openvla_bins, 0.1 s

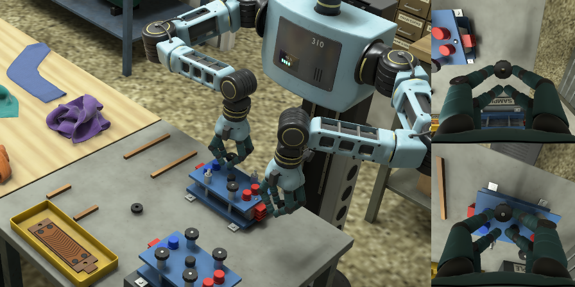R 34 40 1696, -9 81 58, 90 31 -30, 25, tips 18 -20 131, 19 21 131, -19 10 128, -19 -11 128. L 144 146 1509, -9 81 58, 70 46 -54, 23, tips 19 19 131, 19 -20 131, -19 -7 127, -19 9 127. Base. Camera 1125, 9 -81 -58

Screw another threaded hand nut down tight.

131 128 128 131 93 102 71 128 126 128 128 130 128 128 130 128 128 126 128 128 128 128 128 128 128 18 128 128 128 128 128 128 128 128 128 128 128 128 128 128 128
